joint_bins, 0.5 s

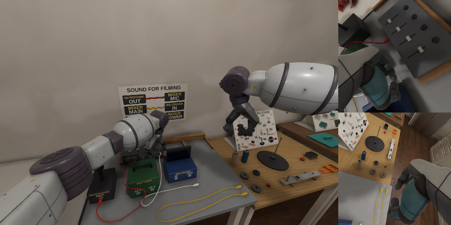R joints 136 67 -106 112 -91 111 -34, 611 -420 334, 6 25 -97, -25 -94 -25, 12, tips 24 35 134, 26 81 135, 9 54 93. L joints 98 2 -81 53 -109 97 -41, 841 -122 90, -6 -47 -88, 2 -88 47, 0, tips 25 -44 134, 29 -69 136, 9 -56 79. Torso joints 486. Base. Head -14 24. Camera 202 -21 665, 89 -21 -41, -23 -97 0

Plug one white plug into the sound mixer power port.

128 128 128 128 128 128 128 27 128 128 128 128 128 128 128 128 128 115 126 127 118 126 114 143 0 128 128 128 128 128 128 128 128 128 128 128 128 128 128 128
